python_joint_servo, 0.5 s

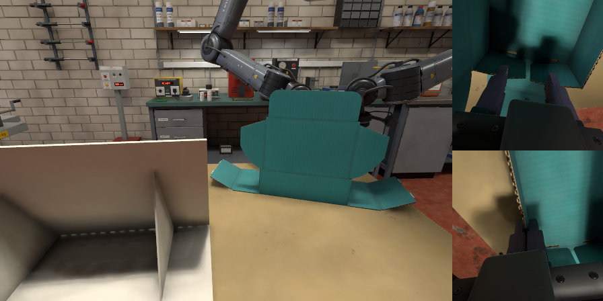R joints 1 30 -69 101 -35 -70 7, 146 -80 61, 1 0 -100, 99 13 1, 6. L joints -6 23 -48 101 -45 -76 12, 204 77 84, 0 0 -100, -99 -13 0, 53. Torso joints 731. Base. Camera 892 -5 364, -86 -36 -36, -39 92 -1
right.servo_j([0.021, 0.529, -1.200, 1.768, -0.604, -1.216, 0.122])
right.gripper.move(0.006)
left.servo_j([-0.109, 0.395, -0.833, 1.764, -0.785, -1.322, 0.216])
left.gripper.move(0.053)
torso.move(0.731)
base.move(0.000, 0.000, 0.000)

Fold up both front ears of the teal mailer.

right.servo_j([0.012, 0.528, -1.186, 1.769, -0.625, -1.218, 0.121])
right.gripper.move(0.026)
left.servo_j([-0.100, 0.402, -0.848, 1.754, -0.769, -1.310, 0.216])
